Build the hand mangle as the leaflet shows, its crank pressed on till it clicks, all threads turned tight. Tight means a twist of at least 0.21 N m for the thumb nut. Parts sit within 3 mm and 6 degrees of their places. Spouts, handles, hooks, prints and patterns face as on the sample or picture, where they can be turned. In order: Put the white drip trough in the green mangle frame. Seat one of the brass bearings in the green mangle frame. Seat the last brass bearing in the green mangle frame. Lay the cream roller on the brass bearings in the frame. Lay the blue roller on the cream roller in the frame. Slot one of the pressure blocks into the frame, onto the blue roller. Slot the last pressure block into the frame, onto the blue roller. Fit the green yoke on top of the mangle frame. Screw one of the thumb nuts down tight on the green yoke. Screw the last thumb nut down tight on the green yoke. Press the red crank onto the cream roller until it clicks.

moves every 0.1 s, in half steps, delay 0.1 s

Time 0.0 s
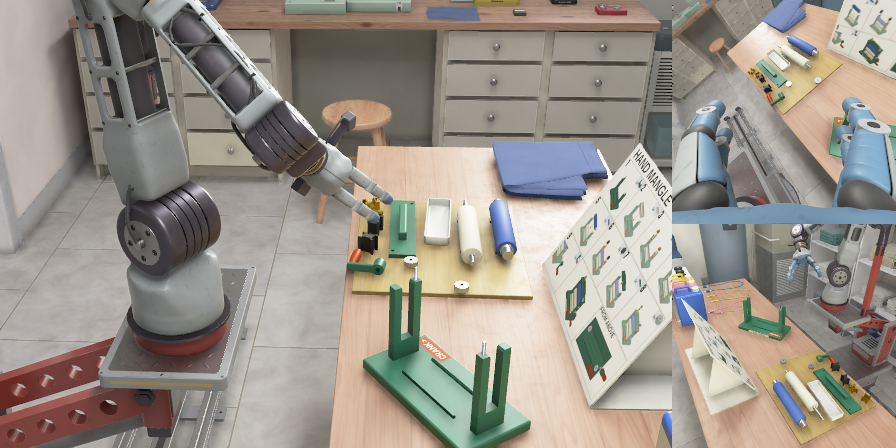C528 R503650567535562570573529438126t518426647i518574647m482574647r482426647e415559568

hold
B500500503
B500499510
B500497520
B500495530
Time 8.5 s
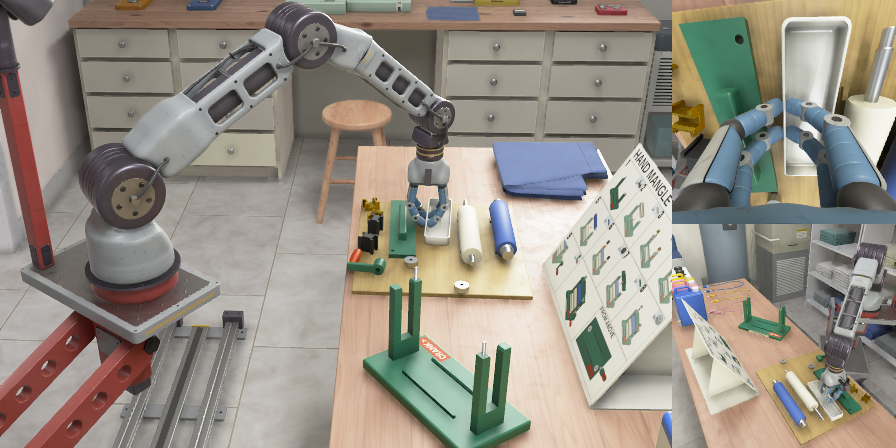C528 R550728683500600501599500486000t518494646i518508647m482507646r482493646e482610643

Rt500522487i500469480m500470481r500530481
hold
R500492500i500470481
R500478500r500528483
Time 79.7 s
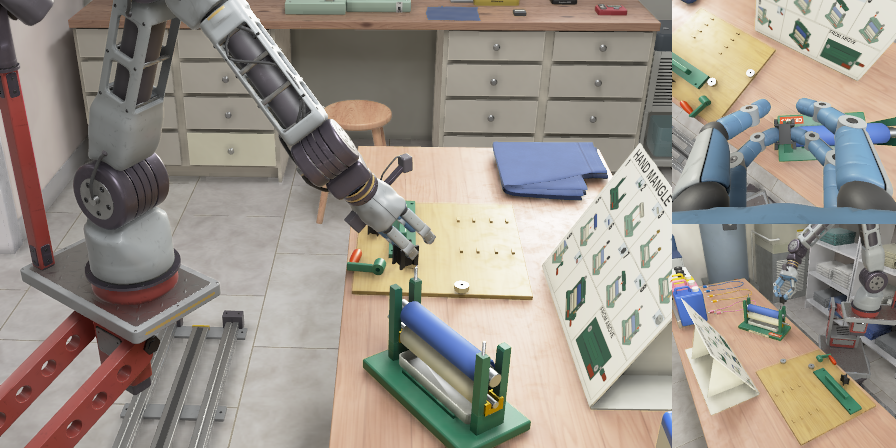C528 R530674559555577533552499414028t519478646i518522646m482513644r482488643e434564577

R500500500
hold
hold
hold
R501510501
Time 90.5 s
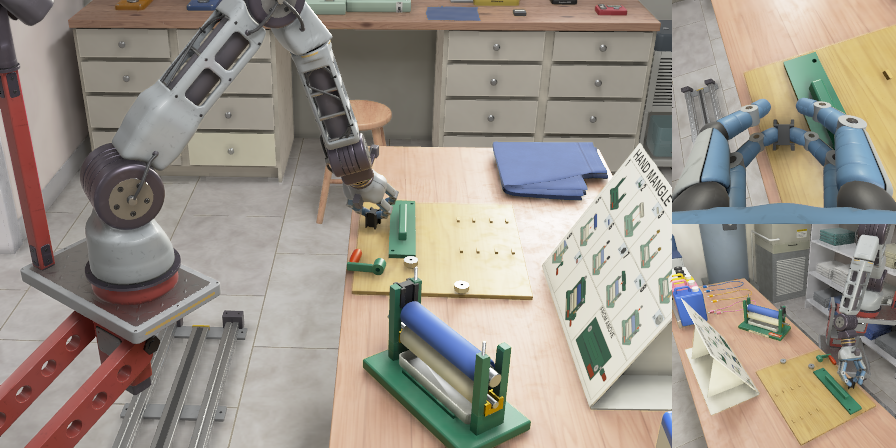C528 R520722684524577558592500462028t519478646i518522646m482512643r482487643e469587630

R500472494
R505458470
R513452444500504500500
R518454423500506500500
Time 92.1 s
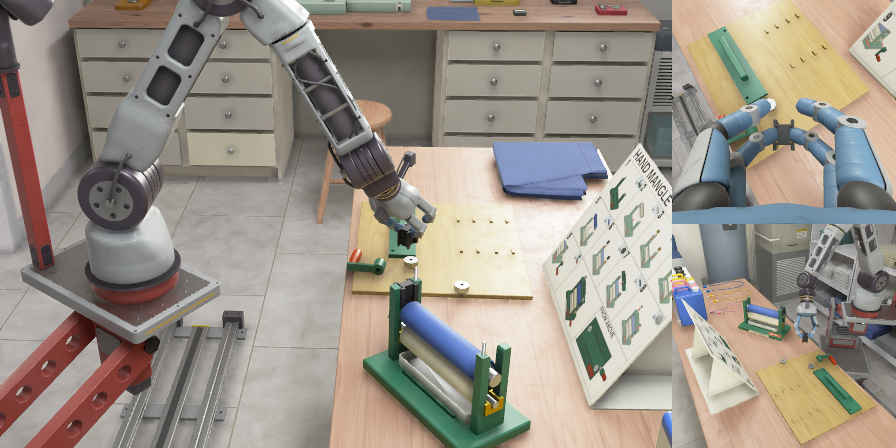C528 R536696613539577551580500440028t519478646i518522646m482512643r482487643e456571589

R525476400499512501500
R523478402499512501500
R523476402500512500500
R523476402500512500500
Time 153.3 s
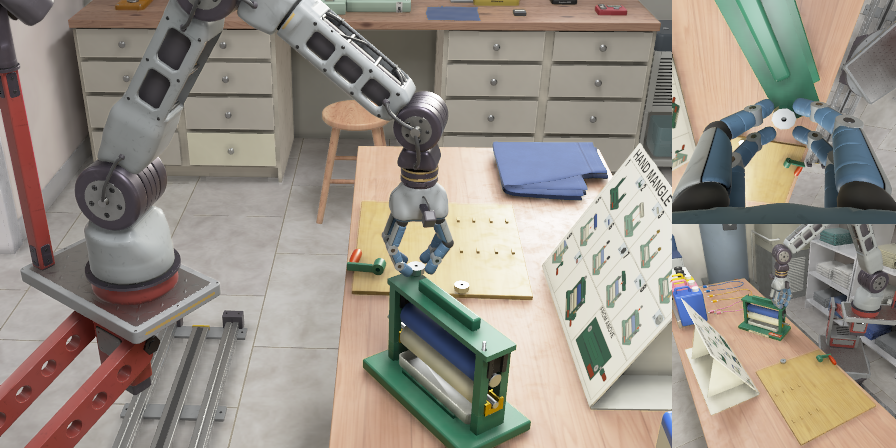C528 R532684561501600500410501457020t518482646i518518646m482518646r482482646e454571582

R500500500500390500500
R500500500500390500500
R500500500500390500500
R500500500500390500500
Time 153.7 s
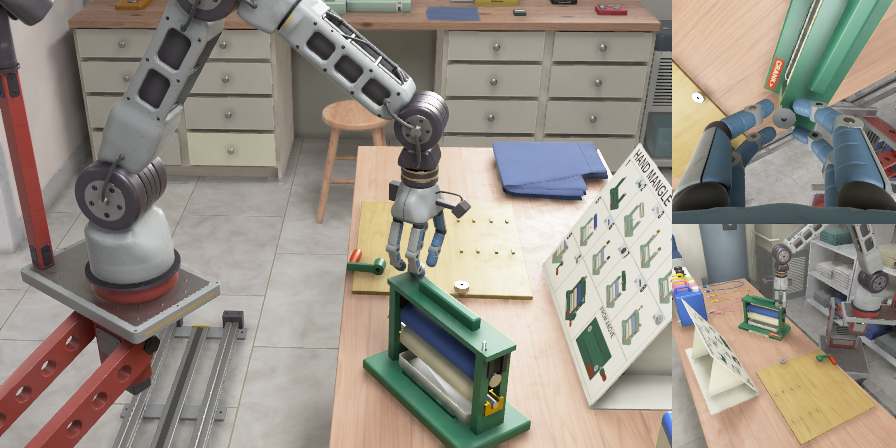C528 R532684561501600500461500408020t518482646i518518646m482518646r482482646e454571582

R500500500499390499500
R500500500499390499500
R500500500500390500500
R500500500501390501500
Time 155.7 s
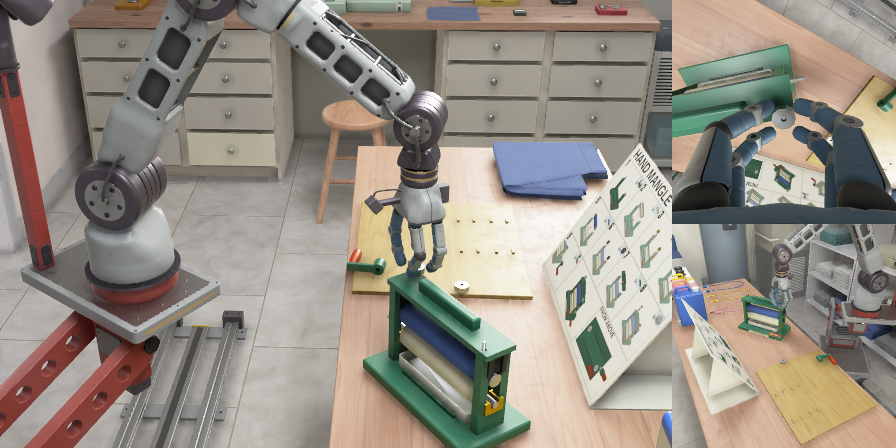C528 R532684561501600500444500583020t518482646i518518646m482518646r482482646e454571582

R500500500500414500500
R500500500500458500500
hold
hold
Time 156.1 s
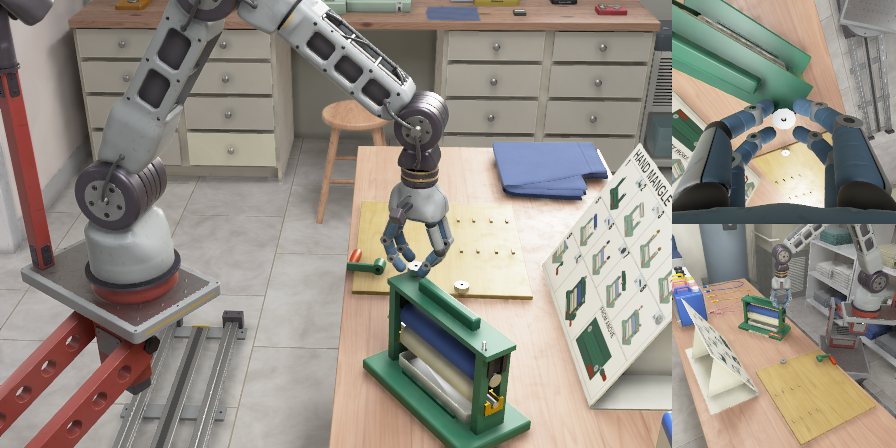C528 R532684561501600500411501546020t518482646i518518646m482518646r482482646e454571582

R500504500t500501500i500499500m500499500r500501500
R500510500t500504500i500496500m500496500r500504500
R500510500
R500506500t500504500i500496500m500496500r500504500
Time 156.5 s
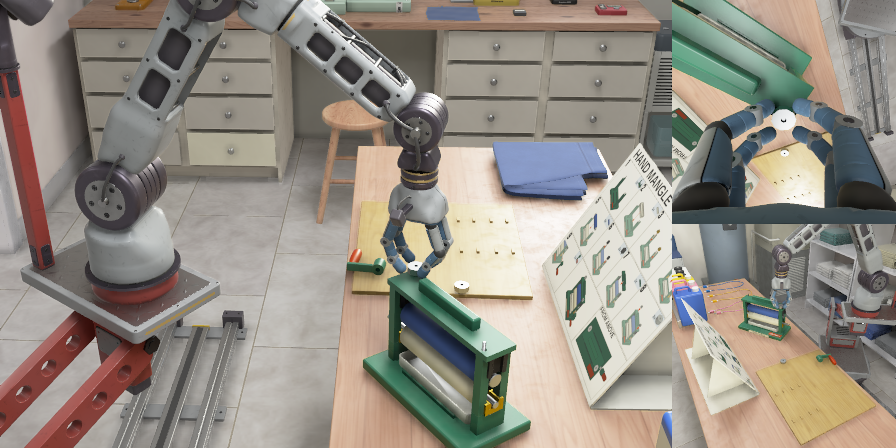C528 R532685561501600500411501546015t518485646i518516646m482515646r482485646e454571582

Rt500504500i500496500m500496500r500504500
R500500500500506500500t500504500i500496500m500496500r500504500
R500500500500544500500t500508497i500489496m500489496r500511496
R500500500500588500500t500517491i500476487m500476487r500524487
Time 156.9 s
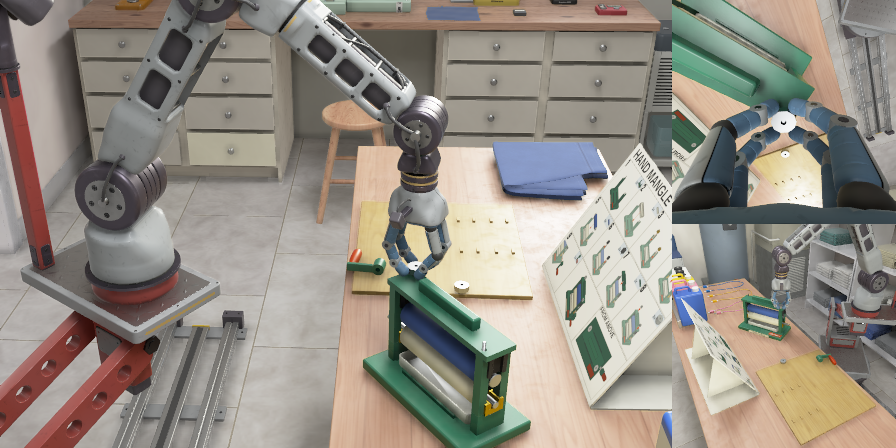C528 R532686561501600500414501552008t518488647i518512646m482512646r482489646e455571582

R500500500500608500500t500517491i500477487m500476486r500524487
R500498500500610500500t500515492i500479488m500478488r500522487
R500496500500610500500t500514493i500479488r500522487
R500496500500610500500t499514493i500478488m500478488r500523487
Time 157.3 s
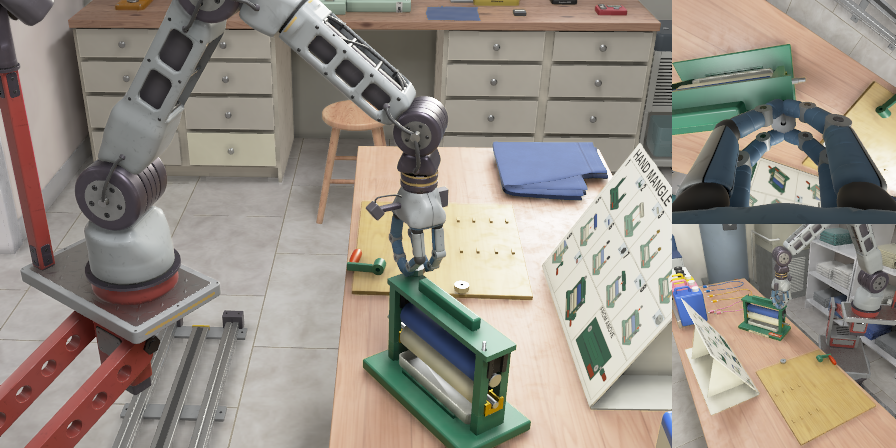C528 R532686561501600500486500599000t519496643i518505643m482505643r482495644e455571582

R499496499500610500500t499512494i500480489m500480489r500521488
R499496499500610500500t499510495i500483491m500483491r500519490
R499498499500610500500t499507497i500487494m500487494r500514493
R497498500500612500500t499504499i500491497m500491497r500510496
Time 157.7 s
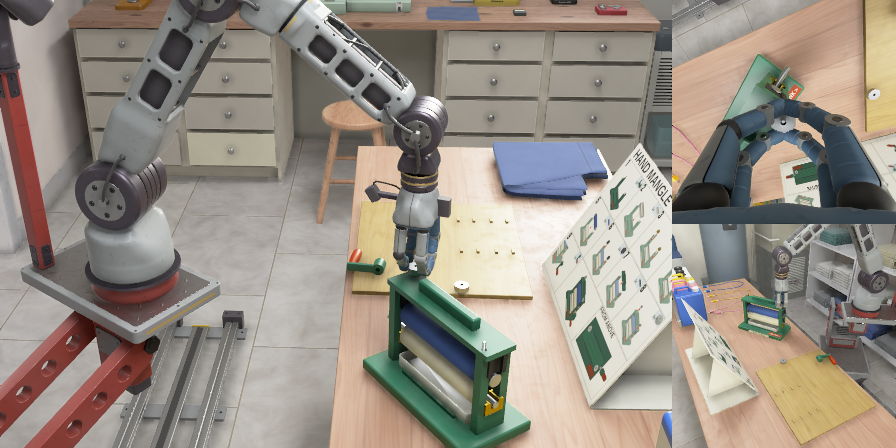C528 R532686561501600500555499583000t520496643i518505644m482505644r482495644e455571582

R497498500500612500500t499501500i500495498m500494498r500506498
R497498500501610501500t499500500i500497499m500496499r500504499
R499500501501610501500t499499500i500498499m500498499r500502499
R499500501500610500500t499498501i500499500m500499500r500501500
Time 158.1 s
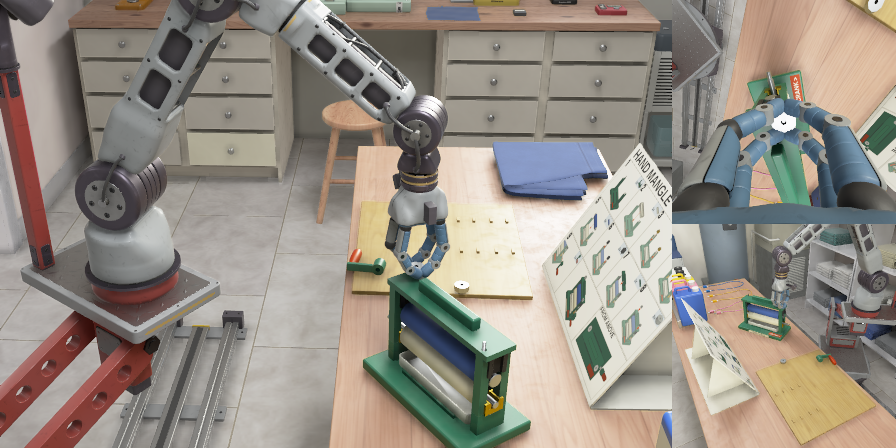C528 R532686561501600500600499505000t519494645i518506645m482507645r482494645e455571582

R499500501500610500500t499498501i500500501m500499500r500500499
R499500501500610500500t499498501i500501500m500501500r500499500
R499502501500612500500i500501500
R499502501500612500500m500501500
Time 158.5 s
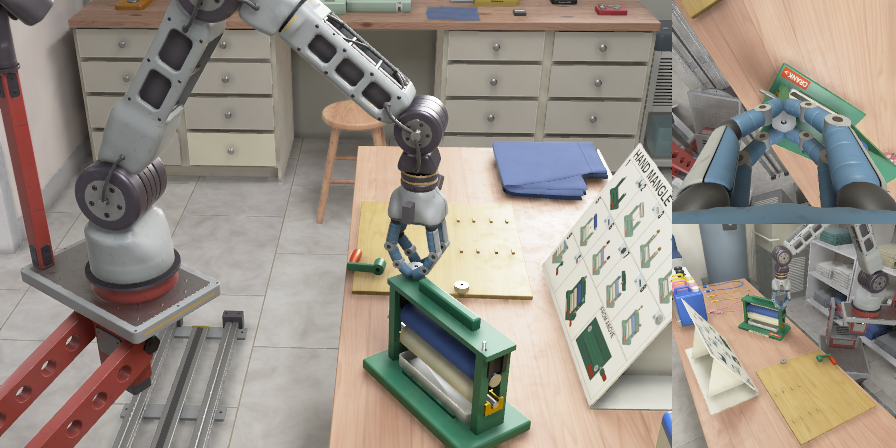C528 R532686561501600499578499438000t519492646i518507646m482508645r482493645e455571582

R500500500500610500500t500498501r500499501
R500500500500610500500i500501501
R500502500501610499500m500501501
R500502500501610499500
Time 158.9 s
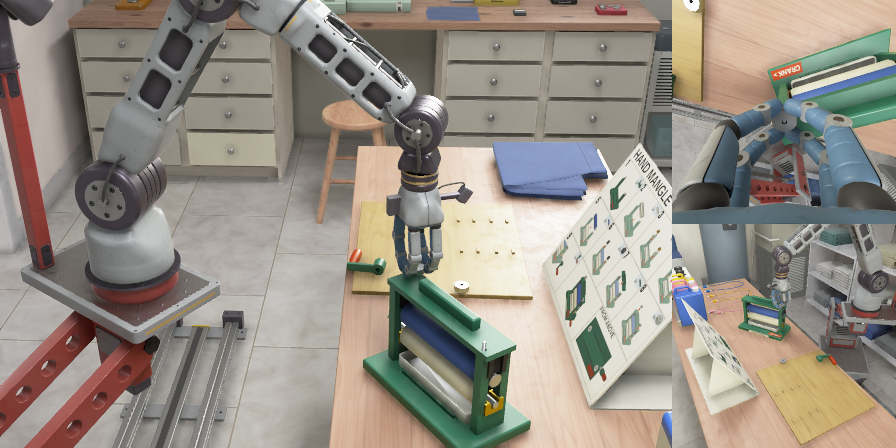C528 R532686561501600500507499400001t519491646i518508646m482508645r482492646e455571582

R500500500500610500500r500498500
R500502500500612500500
R500502500500612500500
R499500501500610500500
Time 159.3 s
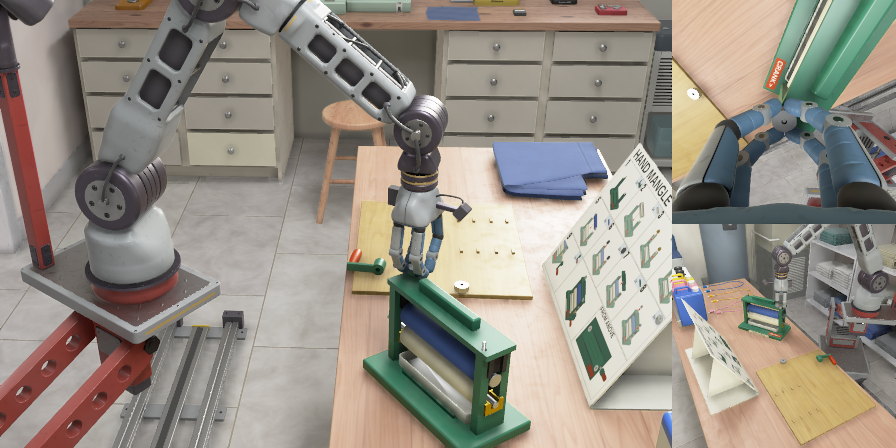C528 R532686561501600500424501435002t519491647i518508646m482509646r482491646e455571582

R499502501500610500500
R500502500500604500500
R500502500501564501500
R500500500500522500500
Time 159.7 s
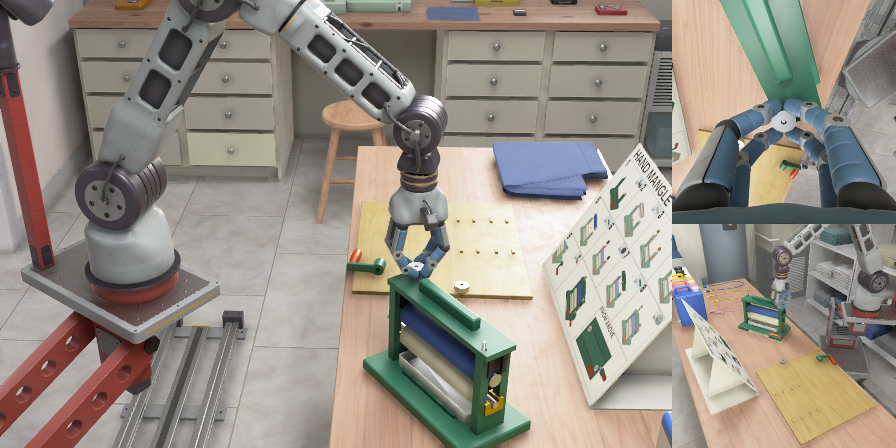C528 R532686561501600500400501496002t519490647i518508646m482509646r482491646e455571582

R500500500500504500500
hold
hold
Rt500498500i500504500m500502500r500498501
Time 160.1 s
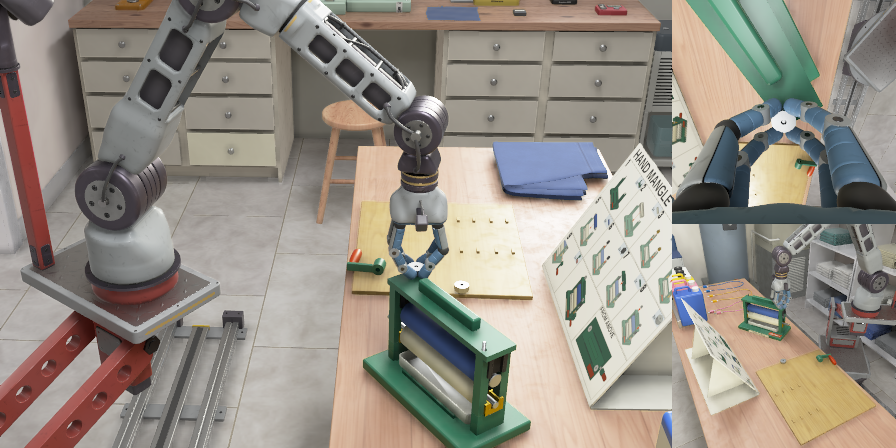C528 R532686561501600500400501500002t519490647i518508646m482509646r482491646e455571582

Rt500495500i500507500m500506500r500494501
Rt500493500i500509501m500508500r500492501
Rt500494500i500508501r500492501
Rm500504500r500495500
Rr500498500
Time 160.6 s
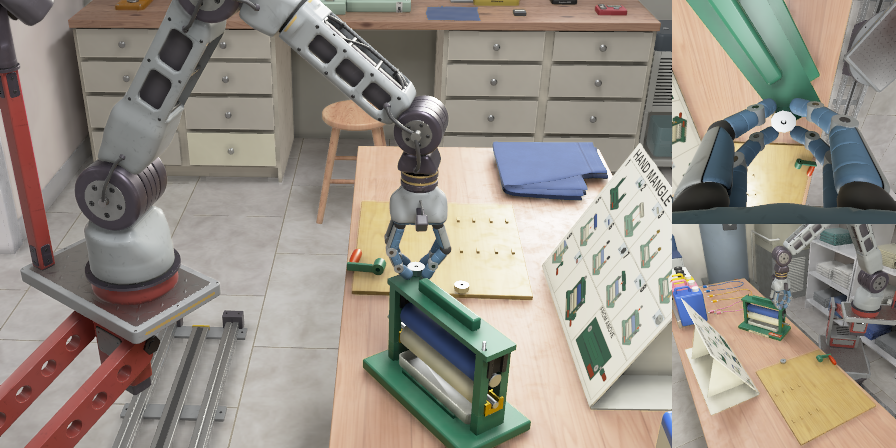C528 R532686561501600500400501500018t519483647i518517647m482516646r482483647e455571582

Rm500501500
hold
R500492500
R500486500500494500500
R500490500500458500500
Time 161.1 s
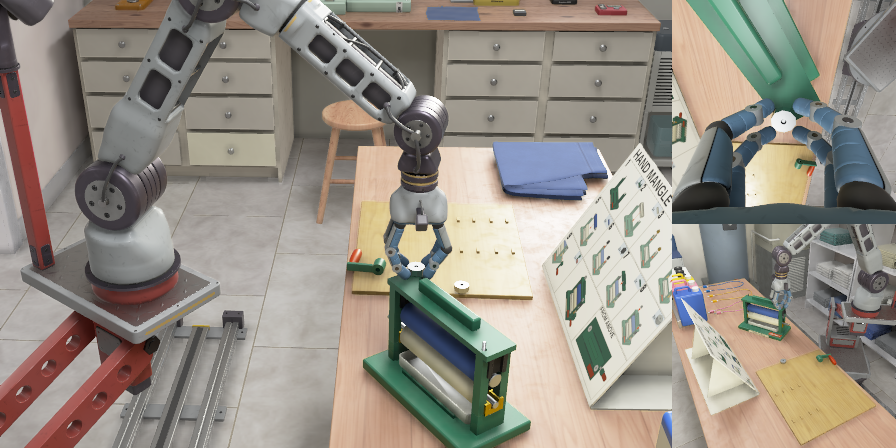C528 R532684561501600500400501498020t519482647i518518647m482518646r482482647e454571582

R500498500500418500500
R500500500500400500500
R500500500500398500500
R500500500500398500500
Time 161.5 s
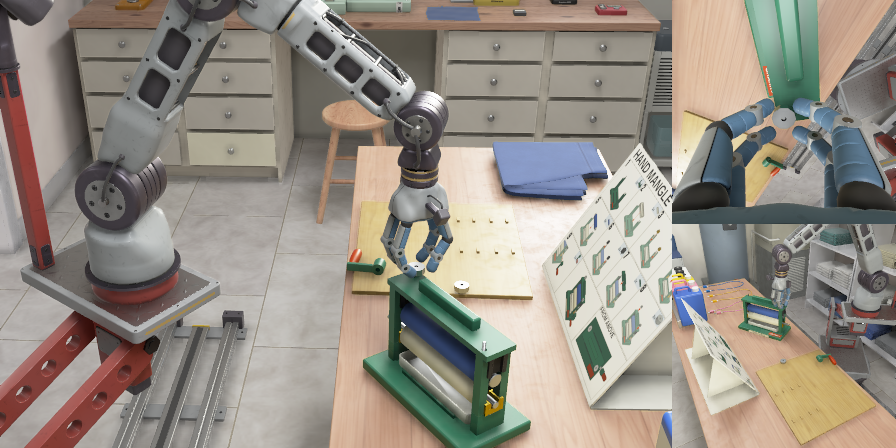C528 R532684561501600500418501443020t519482647i518518647m482518646r482482647e454571582

R500500500500398500500
R500500500500396500500
R500500500500396500500
R500500500500398500500
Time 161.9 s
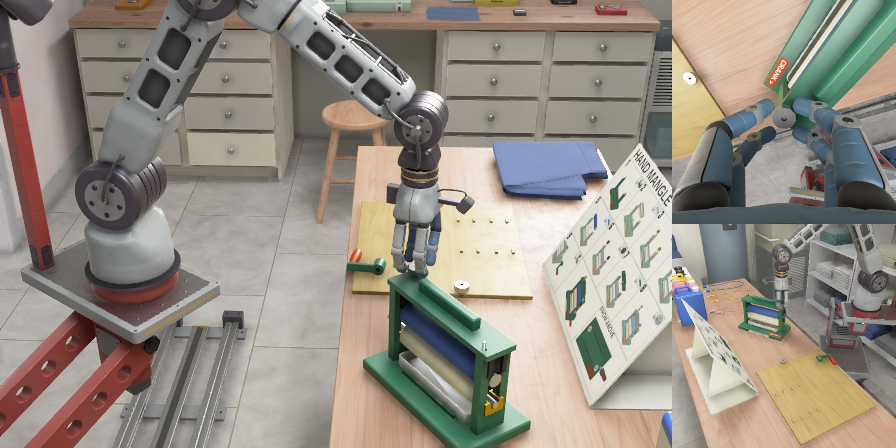C528 R532684561501600500481500402020t519482647i518518647m482518646r482482647e454571582

R500500500500398500500
R500500500500396500500
R500500500500396500500
R500500500500398500500
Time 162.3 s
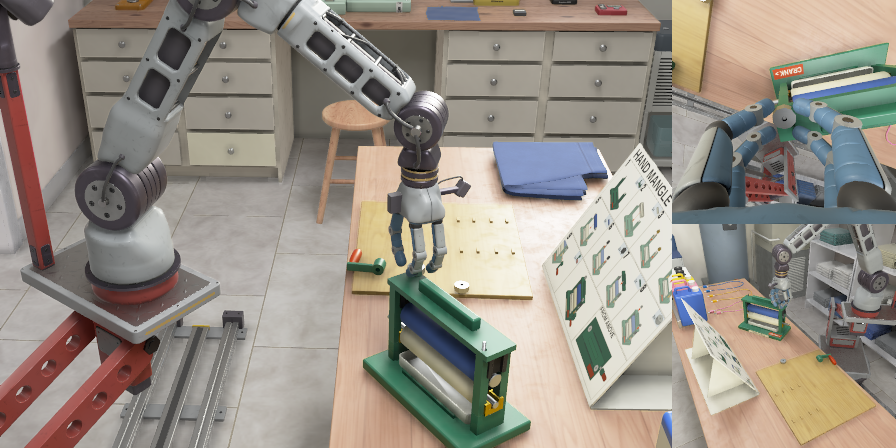C528 R532684561501600500555499416020t519482647i518518647m482518646r482482647e454571582

R500500500500398500500
R500500500500396500500
R500500500500396500500
R500500500500398500500
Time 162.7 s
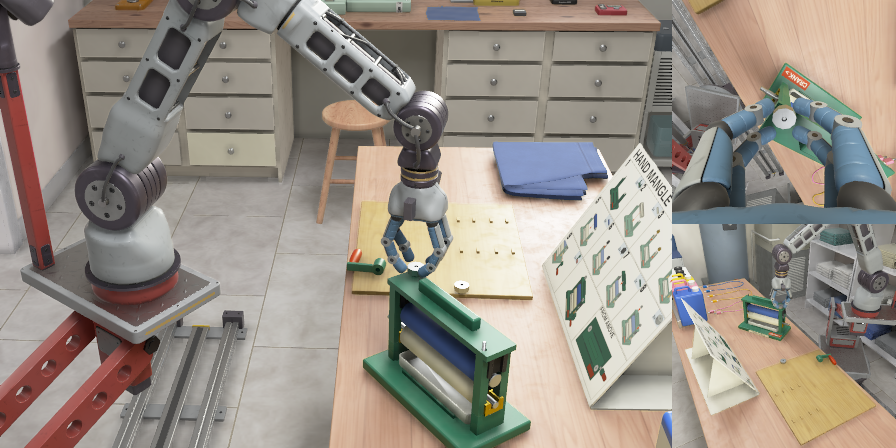C528 R532684561501600500598499479020t519482647i518518647m482518646r482482647e454571582

R500500500500398500500
R500500500500396500500
R500500500500404500500
R500500500500440500500
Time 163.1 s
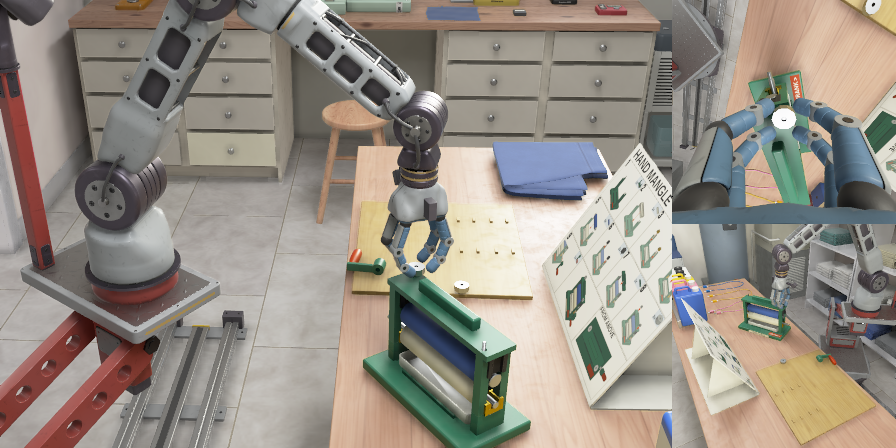C528 R532684561501600500581499559020t519482647i518518647m482518646r482482647e454571582

R500500500500478500500
hold
hold
R500506500t500502500i500497500m500499500r500502500
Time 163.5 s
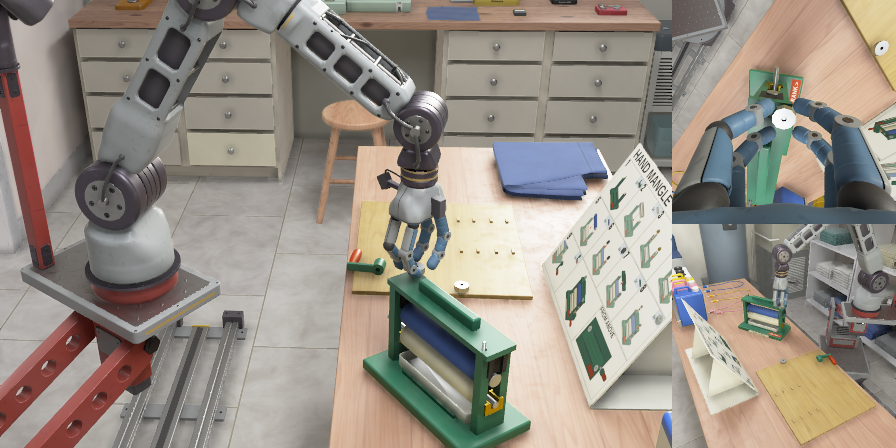C528 R532684561501600500574499567020t519482647i518518647m482518646r482482647e454571582

R500510500t500505500i500494500m500496500r500505500
R500510500t500505500r500505500
R500506500t500505500i500495500m500496500r500505500
Rm500496500r500504500
